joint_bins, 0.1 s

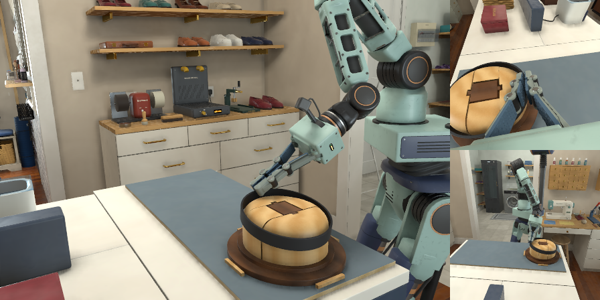R joints -20 42 39 132 43 -61 132, 446 373 1003, 77 31 -55, 50 -84 22, 3. Torso joints 433. Camera 474 1128 1259, 6 -97 -23, -100 -5 -4

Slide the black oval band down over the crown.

129 128 128 129 127 128 128 0 128
